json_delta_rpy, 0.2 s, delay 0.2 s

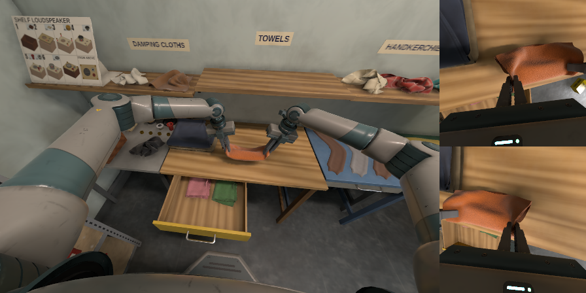R 651 -188 898, 1 25 -97, 0 -97 -25, 9. L 651 18 897, 0 -25 -97, 0 -97 25, 7. Base. Camera 136 7 1487, 67 7 -74, 10 -100 0

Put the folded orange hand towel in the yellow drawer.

{"right": {"position": {"x": -17.9, "y": 11.5, "z": 12.2}, "rotation": {"roll": -0.9, "pitch": 0.2, "yaw": 0.0}, "grip": 0.04}, "left": {"position": {"x": -17.4, "y": 10.3, "z": 12.3}, "rotation": {"roll": 0.9, "pitch": 0.0, "yaw": 0.0}, "grip": 0.04}}
